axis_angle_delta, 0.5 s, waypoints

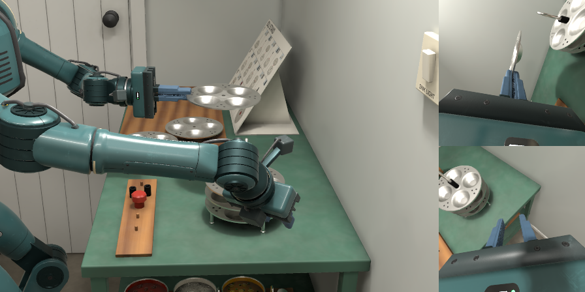R 607 -474 127, 50 46 -74, 69 -72 2, 32. L 519 -64 227, 95 -32 1, 1 2 -100, 3. Base. Camera 305 -1276 628, 22 89 -40, 97 -23 2

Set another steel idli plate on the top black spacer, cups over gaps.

right position: 0.0 0.0 0.0; rotation: 0.52 -0.13 0.85 0.1
left position: 1.7 -13.7 -0.9; rotation: 0.02 -0.01 -1.00 12.1; gripper: 0.0
base: 0.0 0.0 0.0
